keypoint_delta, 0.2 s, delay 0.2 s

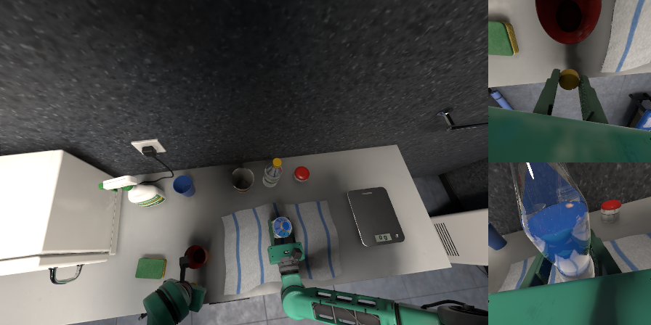R 124 776 90, -12 17 98, 99 0 13, 54. L -163 764 -119, 1 100 0, 97 -1 -23, 33. Base. Head -22 68. Camera 869, 0 93 38, 100 0 0

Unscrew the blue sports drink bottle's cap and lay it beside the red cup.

R499491500505500500496500499 L475580484490501501505500499 B500500500
